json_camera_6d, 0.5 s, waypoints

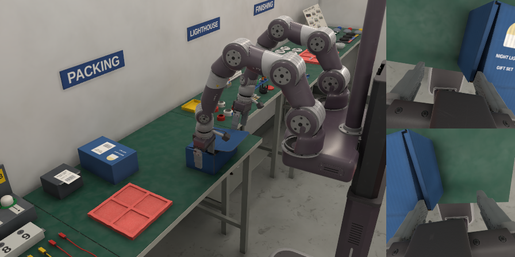R 216 -15 1708, -14 91 39, 52 -27 81, 92. L 48 117 1473, 3 78 63, 51 -55 66, 92. Base. Camera 911, -3 -88 -47
{"right": {"position": [0.216, -0.015, 1.708], "rotation": [-0.839, -0.322, 0.438, 0.524, -0.267, 0.809], "gripper": 0.092}, "left": {"position": [0.048, 0.117, 1.473], "rotation": [-0.860, -0.298, 0.415, 0.509, -0.553, 0.659], "gripper": 0.092}, "base": [0.000, 0.000, 0.000]}

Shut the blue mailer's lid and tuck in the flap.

{"right": {"position": [0.216, -0.070, 1.696], "rotation": [-0.845, -0.295, 0.446, 0.524, -0.288, 0.802], "gripper": 0.041}, "left": {"position": [-0.004, 0.100, 1.471], "rotation": [-0.855, -0.278, 0.438, 0.512, -0.588, 0.626], "gripper": 0.094}, "base": [0.000, 0.000, 0.000]}
